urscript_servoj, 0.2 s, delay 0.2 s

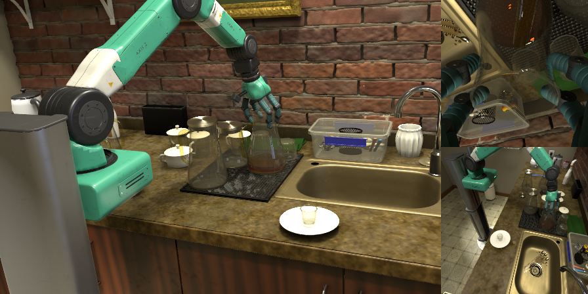R joints 14 53 75 -7 35 -72, 703 -176 180, 27 -14 -95, 45 89 0, 62, tips 19 -39 146, 18 39 146, -18 36 146, -18 -35 146. Torso joints 931. Camera -675 -690 608, 85 42 -33, 42 -91 -8
servoj([0.2417, 0.9211, 1.3165, -0.1176, 0.6067, -1.2600])
rq_move(129)
set_thumb([0.019, -0.039, 0.146])
set_index([0.018, 0.039, 0.146])
set_middle([-0.018, 0.036, 0.146])
set_ring([-0.018, -0.035, 0.146])
set_torso([0.931])

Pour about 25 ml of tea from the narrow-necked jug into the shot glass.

servoj([0.2527, 0.8466, 1.3341, -0.1011, 0.6557, -1.2914])
rq_move(159)
set_thumb([0.018, -0.010, 0.139])
set_index([0.018, -0.002, 0.133])
set_middle([-0.018, -0.005, 0.131])
set_ring([-0.018, 0.005, 0.131])
